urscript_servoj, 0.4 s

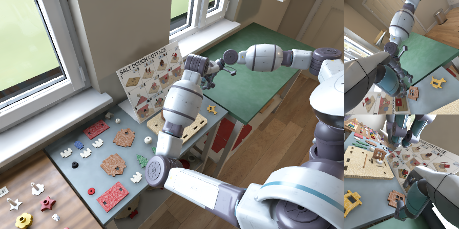R joints 100 67 -84 95 -61 36 134, 755 -312 53, 10 23 -97, 59 77 24, 30, tips 23 23 135, 24 94 137, 9 54 93. L joints 84 7 -49 101 58 -76 -24, 678 -248 197, 25 -19 -95, 0 98 -20, 21, tips 22 -37 153, 30 -78 154, 6 -78 154. Torso joints 393. Base. Camera 226 533 926, 42 -50 -75, -72 -69 6
servoj([1.7440, 1.1711, -1.4738, 1.6581, -1.0717, 0.6242, 2.3449]) # right
rq_move(190) # right
set_thumb([0.023, 0.023, 0.135]) # right
set_index([0.024, 0.094, 0.137]) # right
set_middle([0.009, 0.054, 0.093]) # right
servoj([1.4649, 0.1215, -0.8477, 1.7705, 1.0182, -1.3208, -0.4179]) # left
rq_move(211) # left
set_thumb([0.022, -0.037, 0.153]) # left
set_index([0.030, -0.078, 0.154]) # left
set_middle([0.006, -0.078, 0.154]) # left
set_torso([0.393])
set_base([0.000, 0.000, 0.0000])

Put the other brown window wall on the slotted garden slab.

servoj([1.7477, 1.1532, -1.5009, 1.6545, -1.1608, 0.6107, 2.3449]) # right
set_thumb([0.024, 0.023, 0.136]) # right
servoj([1.4646, 0.1220, -0.8471, 1.7718, 1.0186, -1.3208, -0.4176]) # left
rq_move(212) # left
set_thumb([0.021, -0.037, 0.153]) # left
set_base([0.000, 0.000, 0.0002])
